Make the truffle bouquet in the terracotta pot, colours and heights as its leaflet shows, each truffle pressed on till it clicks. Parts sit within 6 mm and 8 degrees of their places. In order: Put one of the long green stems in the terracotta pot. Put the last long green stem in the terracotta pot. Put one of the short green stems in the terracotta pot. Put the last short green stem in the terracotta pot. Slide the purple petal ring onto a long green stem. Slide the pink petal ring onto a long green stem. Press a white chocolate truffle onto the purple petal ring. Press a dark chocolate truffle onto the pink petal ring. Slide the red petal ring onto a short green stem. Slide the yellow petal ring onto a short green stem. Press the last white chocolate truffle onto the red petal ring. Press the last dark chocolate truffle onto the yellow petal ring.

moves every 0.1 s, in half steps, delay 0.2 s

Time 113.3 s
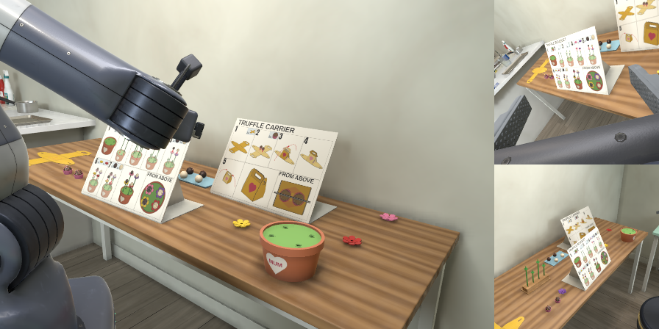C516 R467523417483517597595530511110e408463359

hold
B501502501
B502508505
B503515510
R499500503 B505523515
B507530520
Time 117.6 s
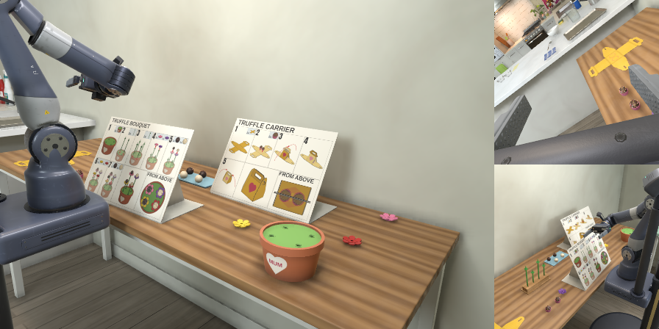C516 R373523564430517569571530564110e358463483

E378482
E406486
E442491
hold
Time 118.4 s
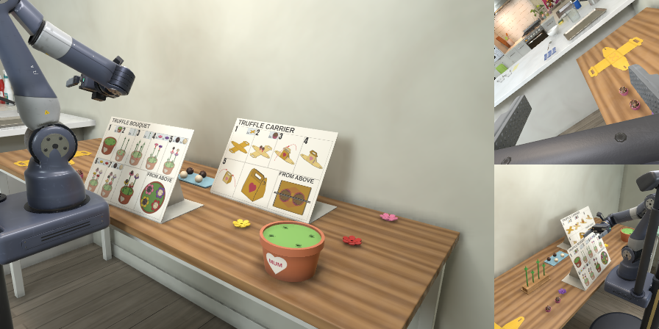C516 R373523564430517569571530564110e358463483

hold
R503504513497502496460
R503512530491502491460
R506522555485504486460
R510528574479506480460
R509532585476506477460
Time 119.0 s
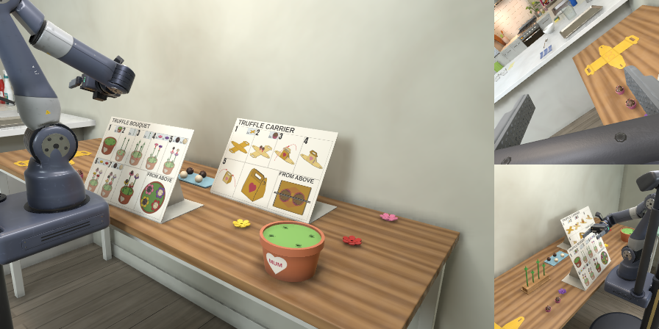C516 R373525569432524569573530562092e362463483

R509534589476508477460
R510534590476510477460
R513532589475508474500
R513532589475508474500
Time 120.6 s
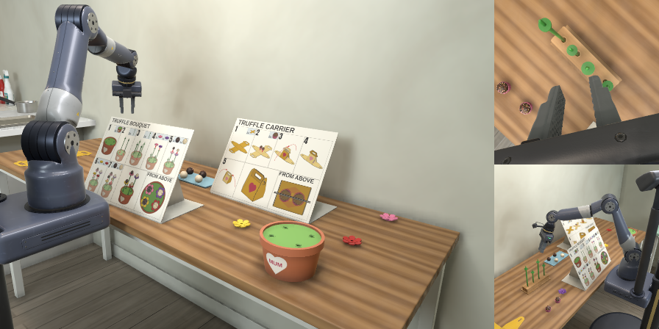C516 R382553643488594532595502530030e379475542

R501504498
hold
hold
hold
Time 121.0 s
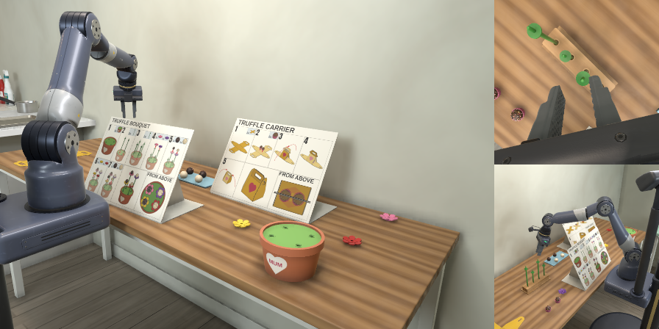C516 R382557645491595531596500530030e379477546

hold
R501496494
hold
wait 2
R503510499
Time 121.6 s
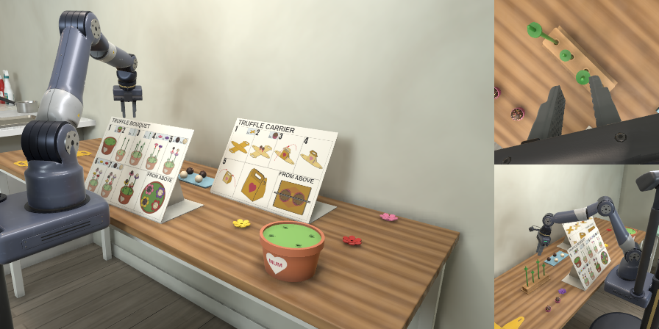C516 R382557645491595531596500530030e379477546

R504522500
R506536501
R506542501
R504542500
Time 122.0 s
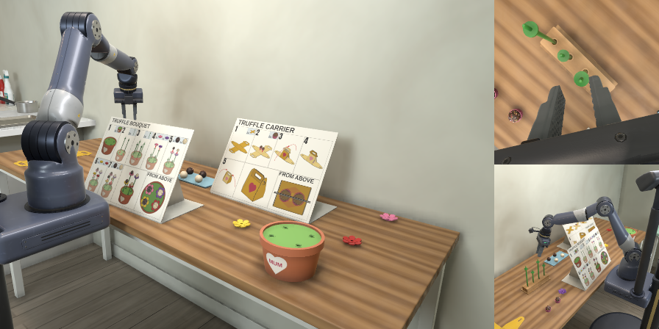C516 R383562646491595531596500530030e380478548

R503536499
R502526496
R500516496
hold
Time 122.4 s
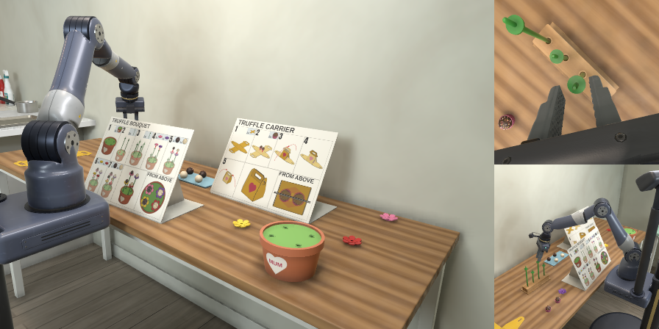C516 R383570646491595530596500530030e380480550

R499500497
hold
hold
R502498496499502502470
hold
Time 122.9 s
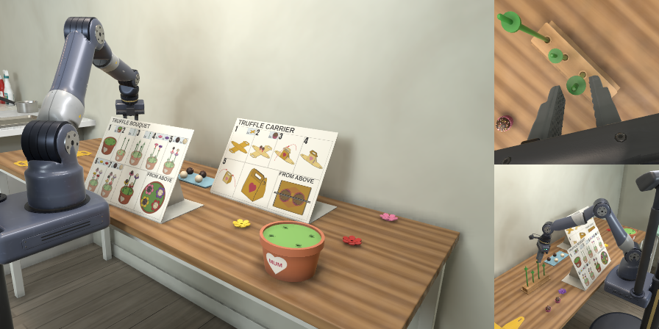C516 R383571646491595531596500530030e380481551

R501498498500500500500
hold
hold
hold
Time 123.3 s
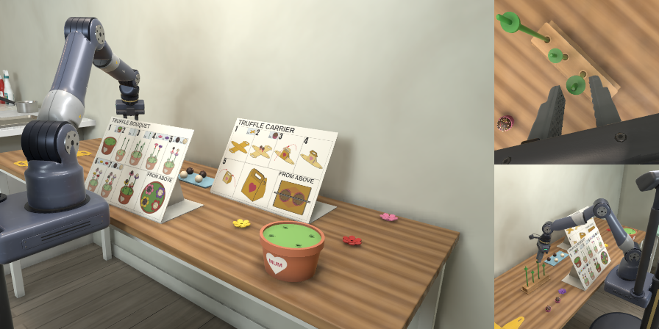C516 R383571646491595530596500529030e380481551

hold
hold
hold
hold
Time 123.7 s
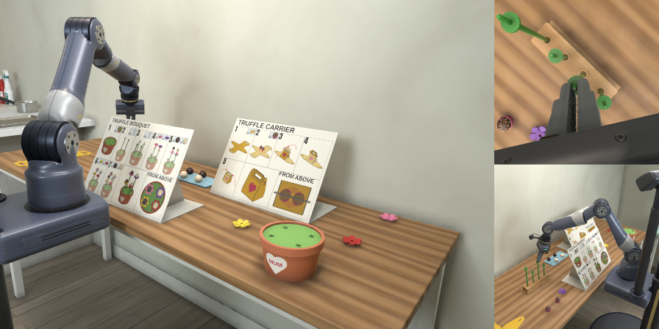C516 R383571646491595530596500529005e380481551

R501488498
R501474498
R502448496
R502420496
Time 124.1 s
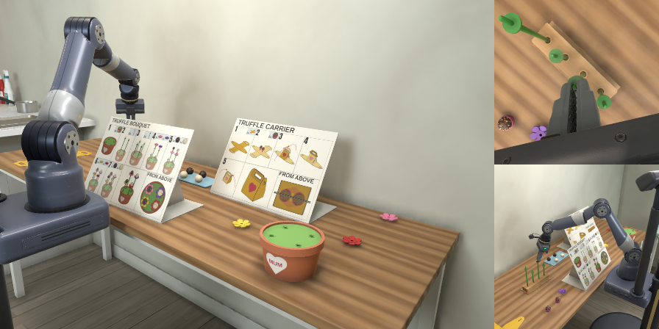C516 R383568646491595530596500529005e380480550

R503400495
R506394492500502500500
R516394481500504500500
R527400469500508500500
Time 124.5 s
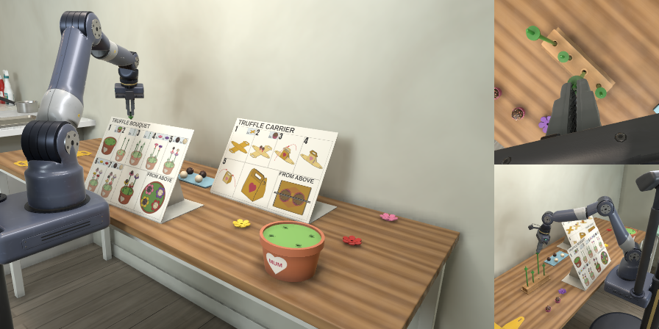C516 R384548645491595531596500528005e380476544

R540410455500512500500
R552430441500516500500
R563448429500518500500
R571468422500520500500
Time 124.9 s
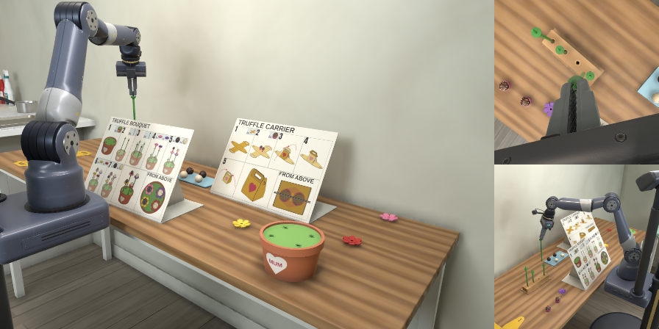C516 R392529636494595532598500520005e381470534

R572486420498522499500
R573500418498522499500
R573506418500522500500
R573508418500522500500
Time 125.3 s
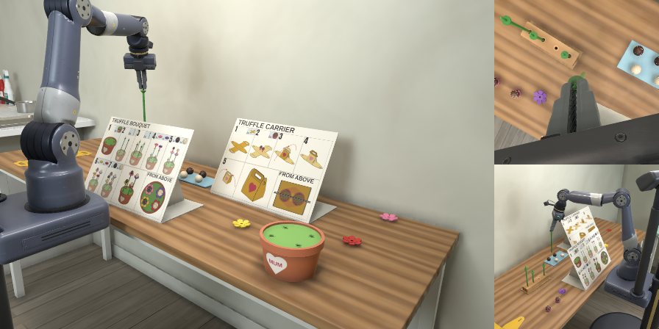C516 R408525619499595532600500504005e382465519

R573508418498522499500
R573510418498524499500
R573510418498524499500
R573508418498522499500
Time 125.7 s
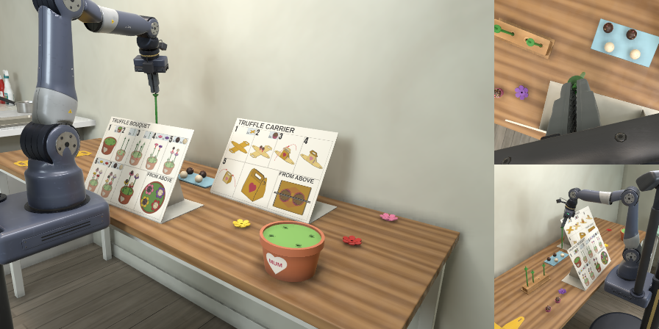C516 R424528601504595532599501486005e381462508

R573508418500522500500
R573508418500522500500
R573508418499522497500
R572510415499522497500
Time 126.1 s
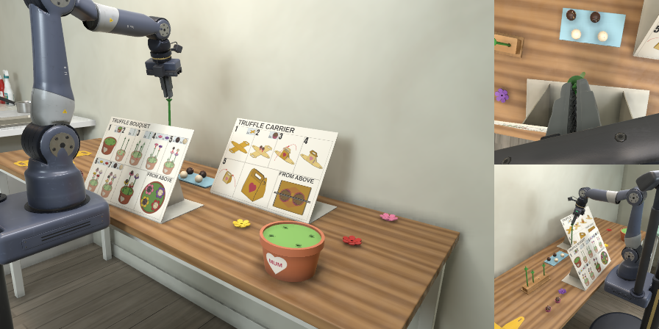C516 R440529583509595531595501470005e380462501

R571510417498522499500
R572508415498524499500
R570510414498524499500
R567510415498522499500
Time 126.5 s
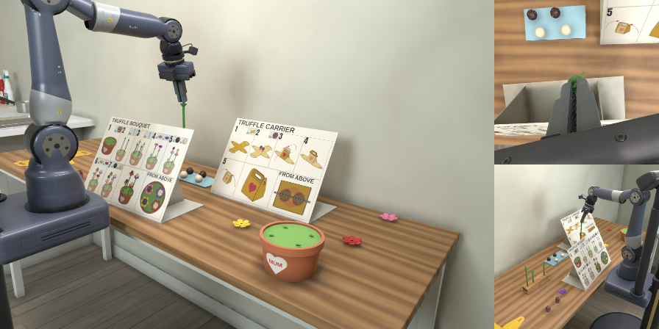C516 R453531566514595529590500456005e379461498

R569510416498522499500
R570508414500522500500
R568508413500522500500
R568510413498522499500
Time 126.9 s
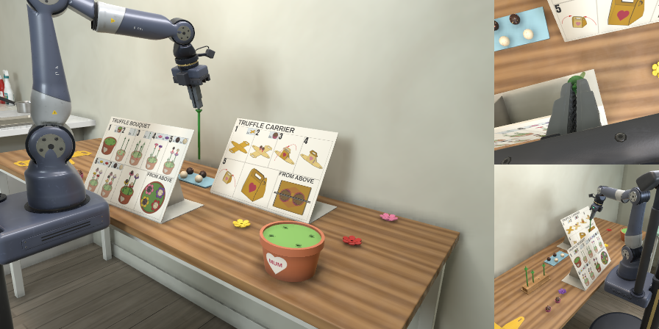C516 R470534545519595526580501440005e382462498

R568510413498524499500
R567510411498524499500
R564508413499522497500
R567508413498522499500
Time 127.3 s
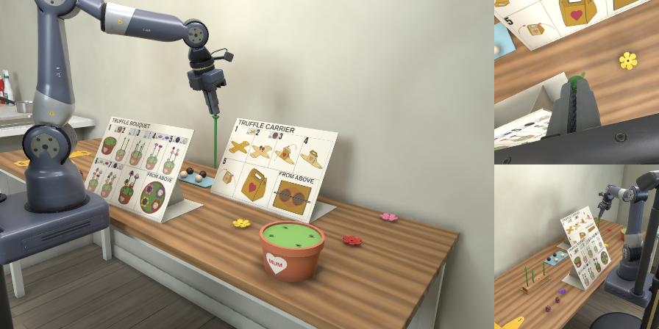C516 R483536528522595523569501428005e388462498

R567510411498522499500
R567510411498522499500
R565508412500522500500
R565508412500524500500
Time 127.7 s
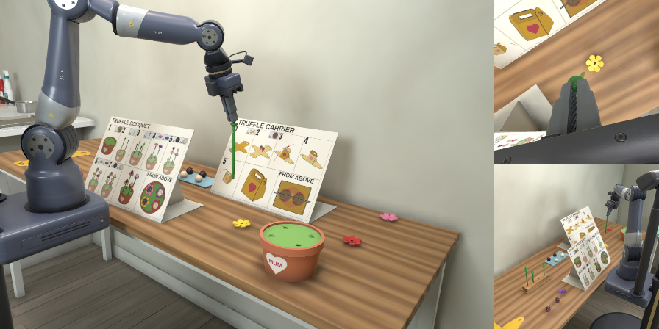C516 R499538506526595517555500416005e400465495

R564510413499524497500
R564508413499522497500
R565508412498522499500
R565510412498522499500
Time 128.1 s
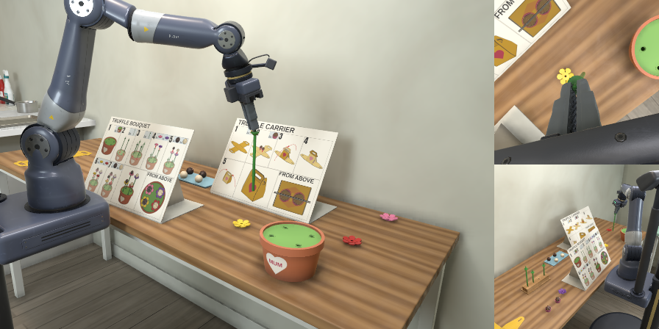C516 R513540486529595513540500408005e413470490

R565510412500522500500
R565508412500524500500
R564508413498522499500
R560508416499522497500
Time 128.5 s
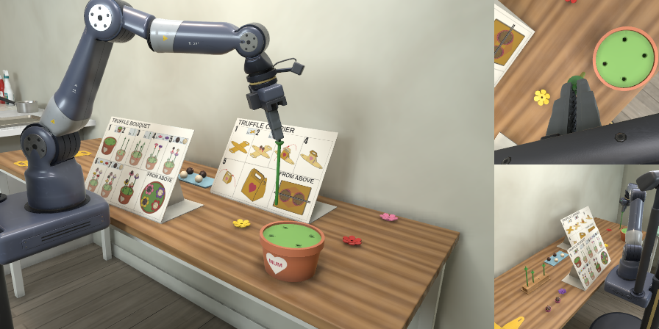C516 R527542467530595508523500403005e427479482

R550506427499518497500
R537504449498512499500
R521502472498508499500
hold
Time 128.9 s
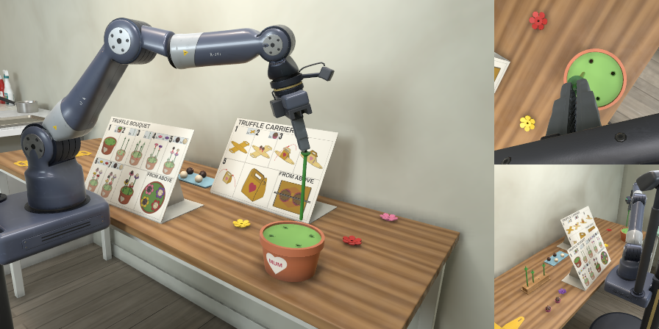C516 R538544451531595503510500401005e439491475

R498498499
hold
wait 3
R496498504
hold
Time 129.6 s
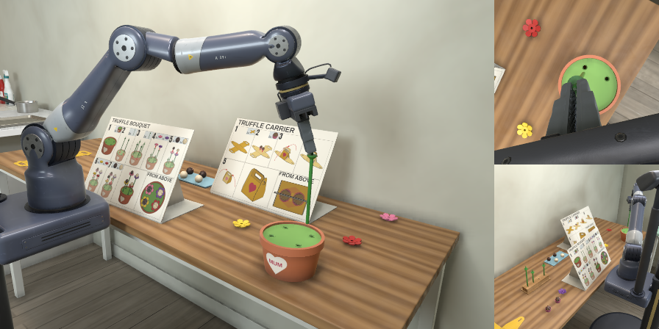C516 R539544450532595502508499400005e440492474

hold
R499498502
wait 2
R503504499
R512512495
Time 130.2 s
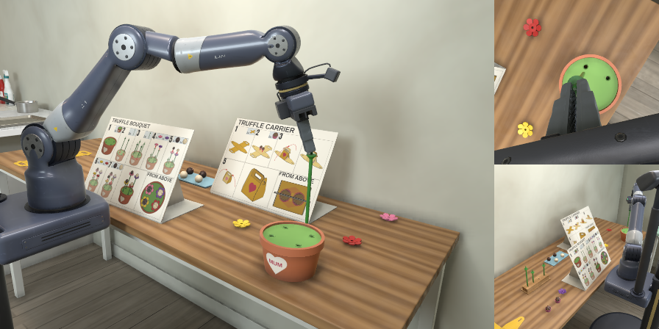C516 R539544450532595502508499400005e440492475

R514518494
R513518493
R506520496
R501522498
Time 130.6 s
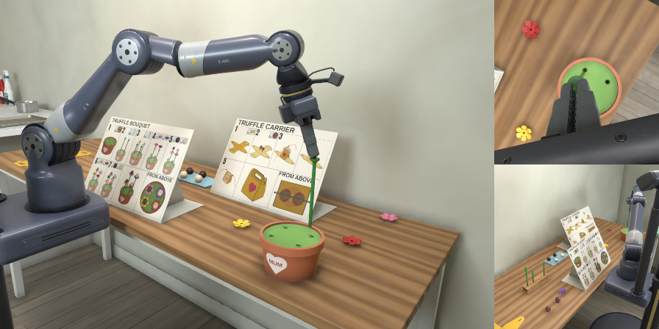C516 R542548449532595502509499400005e443496474

R497526501
R497530501
R499532502
R497536501
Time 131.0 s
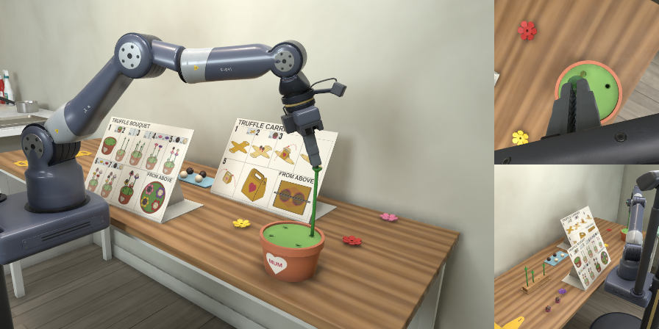C516 R543553449532595502508499400005e443496473

R497532501
R497522501
R497512501
hold
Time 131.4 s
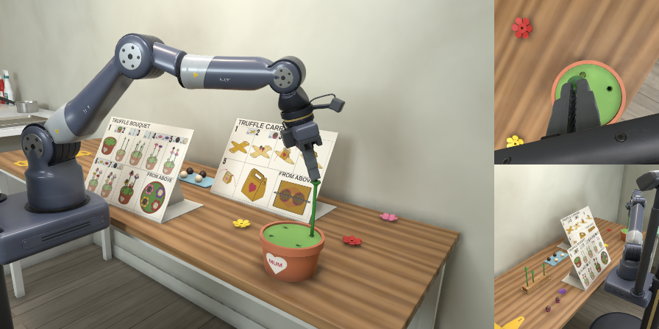C516 R543561449532595502509499400005e444497473

hold
R497500501500500500515
hold
hold
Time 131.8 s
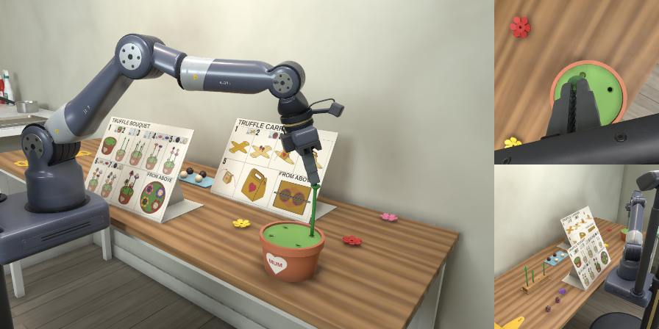C516 R543562449532595502509499400005e443497473

hold
R497492501
R493478501
R483462503500500500510
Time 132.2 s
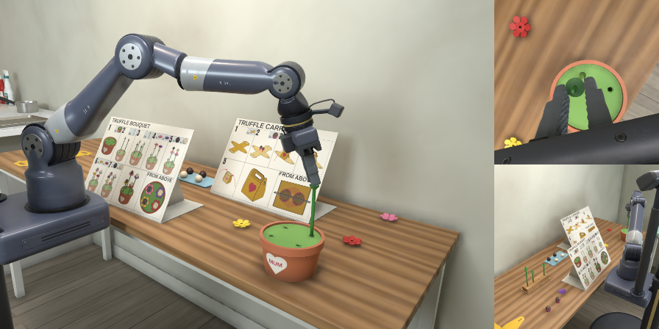C516 R543562449532595502509499400020e443497473

R470446510500498500500
R460440522500494500500
R447454547500488500500
R437474567500484500500
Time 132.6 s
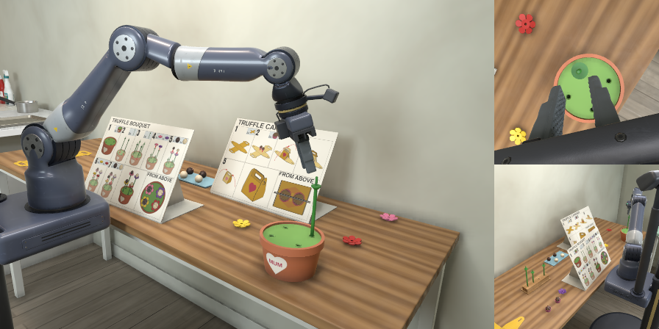C516 R537551451532595503511499401030e438489475

R433484580500480500500
R431488584502478501500
R429490587502478501500
R431490584500480500500
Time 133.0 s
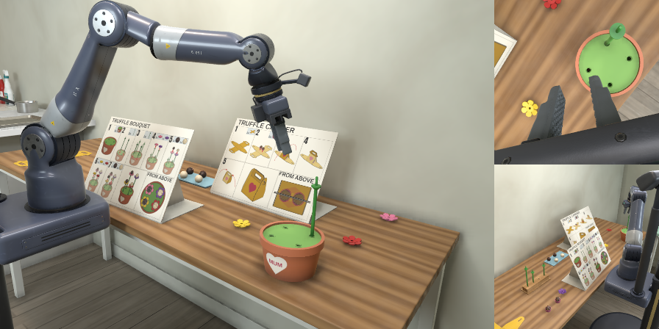C516 R525548465531595507523499403030e427479481

R430490586500478500500
R430490586501478503500
R430490586501478503500
R430490586500478500500
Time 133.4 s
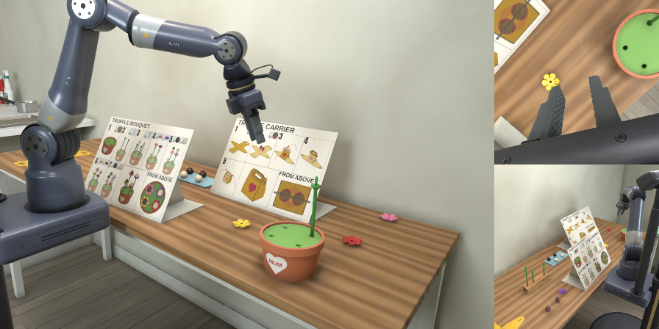C516 R508545486530595512540500408030e409468490

R430490586500478500500
R430490586502478501500
R431490584502480501500
R431490584501480503500
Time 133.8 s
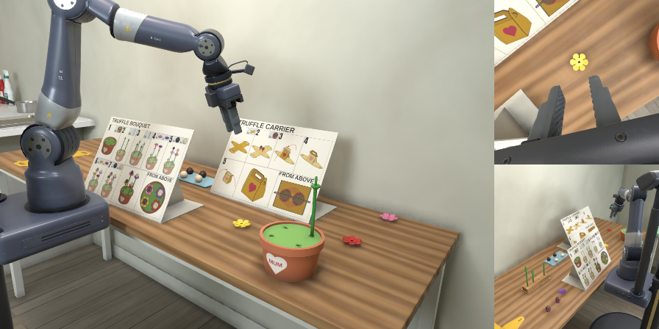C516 R493543505527595517555499416030e396464495

R431492584501478503500
R433492585502478501500
R433490585502478501500
R431492584500478500500
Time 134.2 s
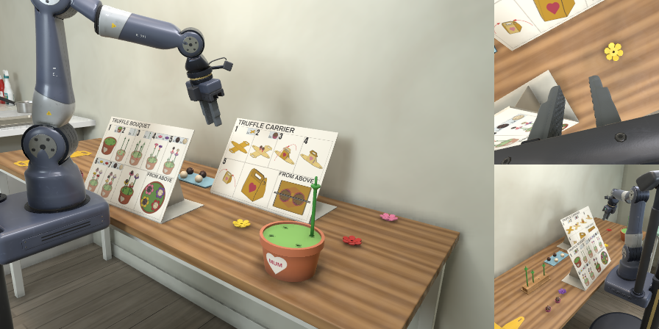C516 R478541524524595521567499426030e384462497

R431494584500478500500
R431494584502478501500
R433496585501478503500
R433498585501478503500
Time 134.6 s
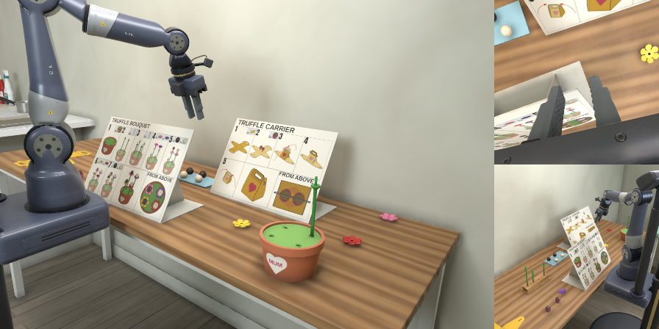C516 R463540543520595525579499438030e376461495

R433498585502480501500
R433500585502480501500
R433502585502478501500
R433502585502478501500
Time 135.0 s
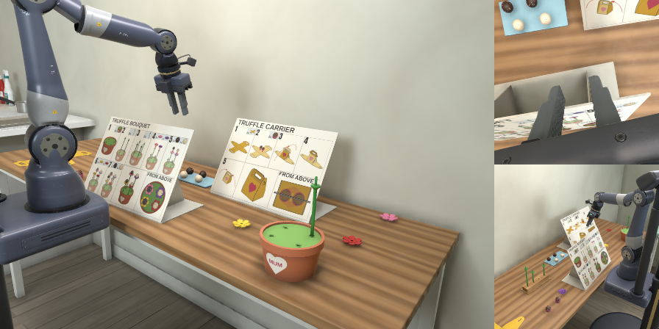C516 R447540562516595527588499452030e374461495

R432504587502478501500
R433506585502478501500
R433508585501478503500
R434508586501478503500
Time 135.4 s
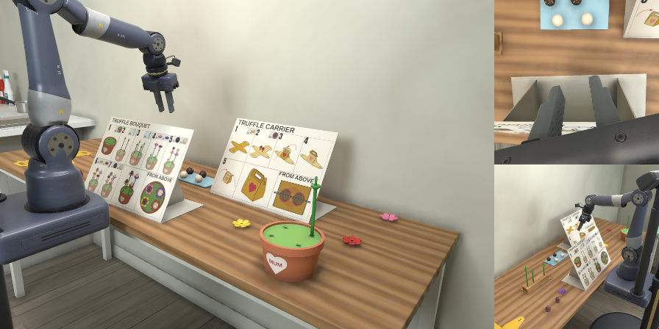C516 R434541578512595530594499465030e376461496

R432510587502478501500
R433510585502480501500
R433510585502478501500
R433510585500478500500
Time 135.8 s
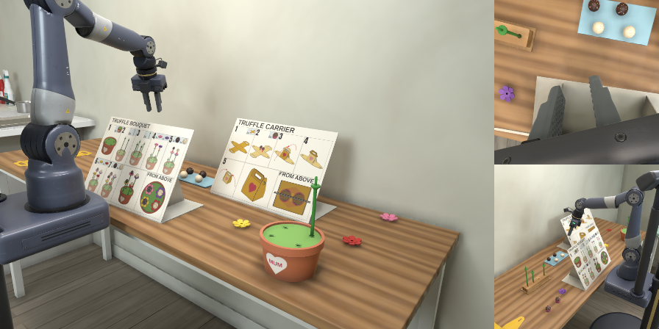C516 R417543599506595531598500483030e380462507

R433508585500478500500
R433510585502478501500
R433510585502478501500
R434510583502480501500
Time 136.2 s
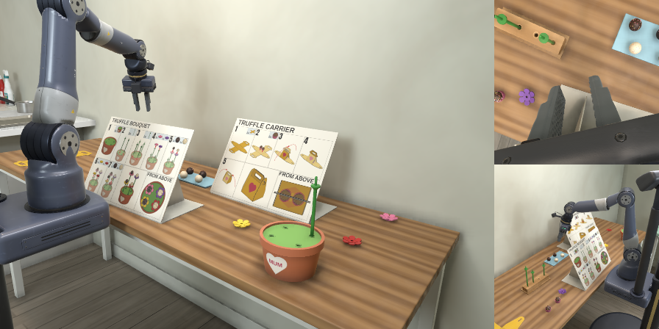C516 R402546617501595531600499500030e381465520

R430510586502480501500
R431510584501478503500
R434508581501478503500
R434508583502478501500
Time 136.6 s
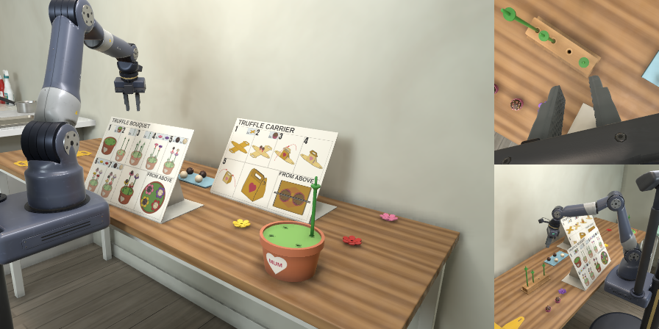C516 R387548636495595531599500516030e379471536

R432510582502478501500
R434512578502480501500
R442514570502482501500
R454518555502486501500
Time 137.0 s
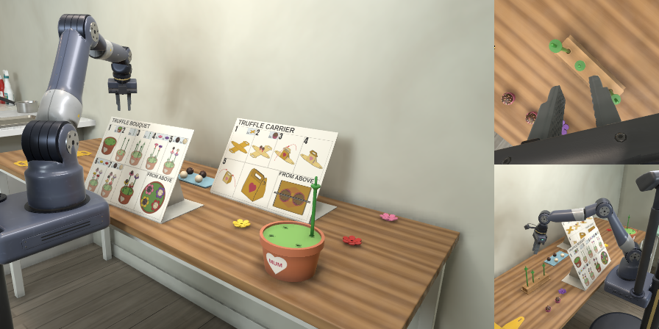C516 R372551654490595530595500531030e375482553

R472526533502492501500
R489524512502496501500
R497512501
hold
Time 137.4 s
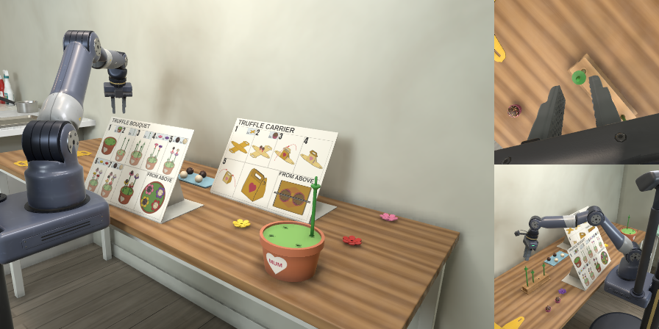C516 R365556663488595529592500538030e373490561

hold
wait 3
R503498495
hold
hold
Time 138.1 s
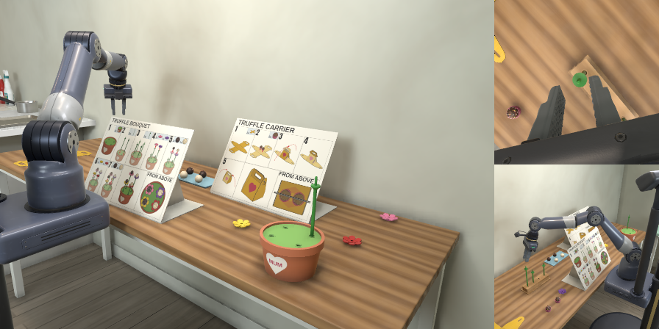C516 R365557663487595530592500538030e373490561

hold
R500508496
R499522497
R498536499
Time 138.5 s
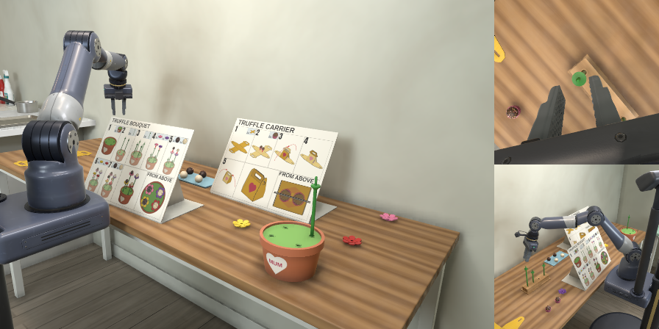C516 R365557663487595530592500538030e373490561

R498542499
R499540497
R500536496
R500526496
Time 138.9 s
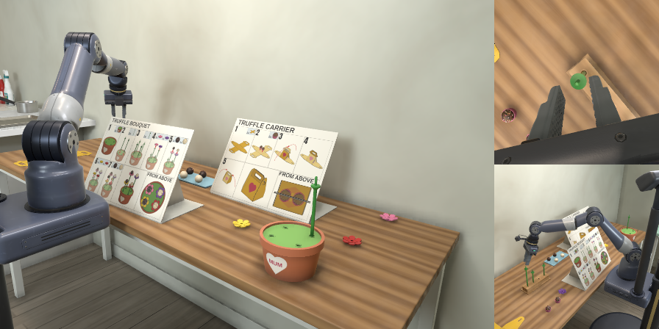C516 R365565663487595529592500539030e373491562

R501514498
R501506498
hold
hold
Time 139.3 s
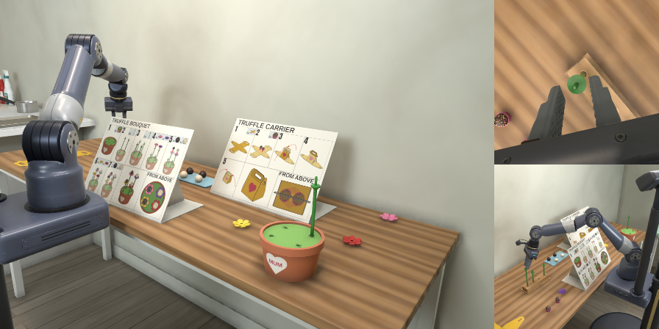C516 R365571663487595530592500539030e373492563

R501496498500500500470
hold
hold
R500498496
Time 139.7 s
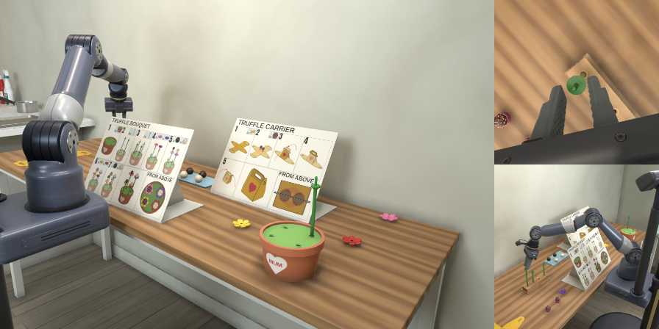C516 R365571663487595529592500539018e373492563

hold
hold
R501496498
R501482498
R501462498
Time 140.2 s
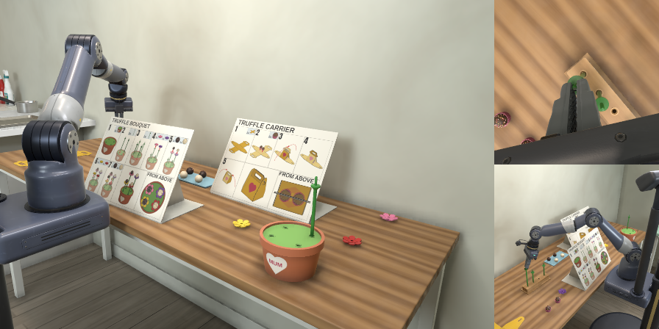C516 R365571663487595529592500539005e373492563

R499430497
R502406496
R505392489
R512392481500502500500
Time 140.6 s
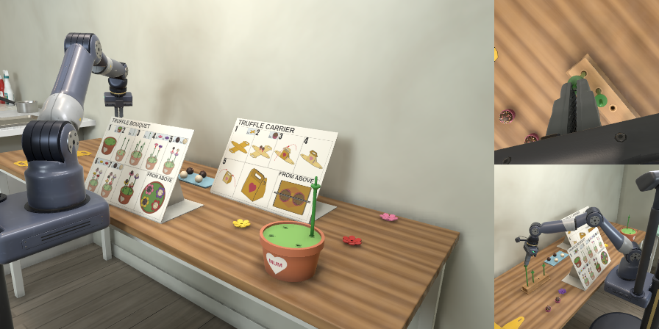C516 R365563663487595529592500538005e373491562

R522396471500506500500
R531404460500508500500
R543416446500510500500
R549432433498514499500
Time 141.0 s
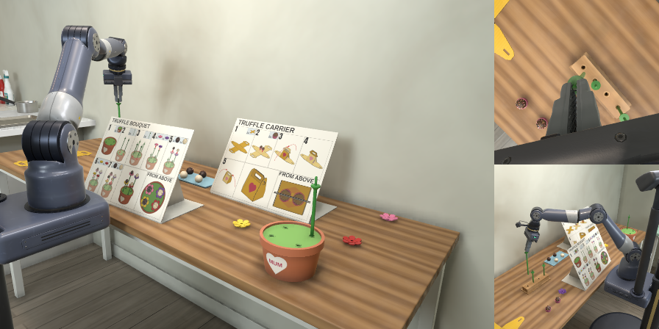C516 R368537658488595530593500536005e375483554

R559446422500516500500
R562462417500516500500
R566476414498516499500
R567490413498518499500
